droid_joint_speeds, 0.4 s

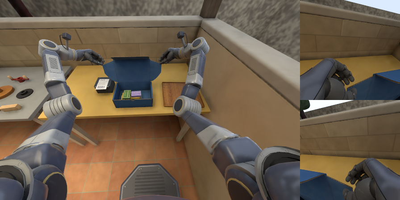R joints -6 69 27 53 20 -84 8, 714 -102 238, 0 73 -68, 100 0 0, 17, tips 15 32 124, 21 63 125, 4 65 125, -12 64 122, -27 66 109. L joints 23 77 5 31 48 -84 -3, 714 282 240, 0 -73 -68, -100 0 0, 15, tips 15 -34 123, 21 -63 124, 4 -64 125, -12 -64 122, -27 -66 109. Torso joints 505. Base. Head -2 50. Camera 112 -2 582, 63 -3 -77, -4 -100 0

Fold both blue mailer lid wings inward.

[-0.11, -0.11, -0.01, -0.01, 0.00, 0.17, 0.01, 0.93, 0.001, 0.008, -0.001, 0.000, -0.007, -0.002, 0.000, -0.006, -0.002, 0.000, 0.000, 0.000, 0.000, 0.000, 0.000, -0.11, -0.20, -0.01, 0.21, -0.03, 0.09, 0.08, 1.00, 0.001, -0.008, -0.001, 0.000, 0.008, 0.001, 0.000, 0.007, 0.000, 0.000, 0.000, 0.000, 0.000, 0.000, 0.000, 0.000, 0.000, 0.000, 0.000, 0.00, 0.00]
